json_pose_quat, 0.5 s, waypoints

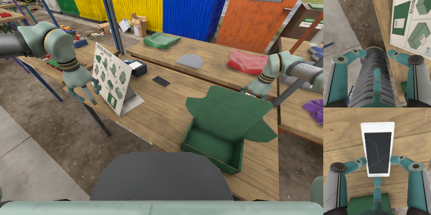R 554 -484 885, 0 0 -100, -95 -31 0, 60, tips 0 -36 146, 37 21 146, -30 19 145. L 476 319 998, -1 0 -100, 94 -34 -1, 59, tips 0 38 147, 32 -19 147, -33 -19 146. Base. Head 0 50. Camera 103 -1 1375, 64 0 -77, 0 -100 0
{"right": {"position": [0.554, -0.484, 0.885], "rotation": [0.002, 0.810, -0.586, 0.000], "gripper": 0.060, "thumb": [0.000, -0.036, 0.146], "index": [0.037, 0.021, 0.146], "middle": [-0.030, 0.019, 0.145]}, "left": {"position": [0.476, 0.319, 0.998], "rotation": [0.003, -0.818, -0.575, 0.003], "gripper": 0.059, "thumb": [0.000, 0.038, 0.147], "index": [0.032, -0.019, 0.147], "middle": [-0.033, -0.019, 0.146]}, "base": [0.000, 0.000, 0.000], "head": [0.001, 0.872]}

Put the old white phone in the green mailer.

{"right": {"position": [0.555, -0.476, 0.887], "rotation": [0.002, 0.800, -0.600, -0.002], "gripper": 0.045, "thumb": [0.001, -0.011, 0.137], "index": [0.007, -0.003, 0.132], "middle": [-0.011, 0.008, 0.138]}, "left": {"index": [0.033, -0.019, 0.147], "middle": [-0.033, -0.019, 0.147]}}
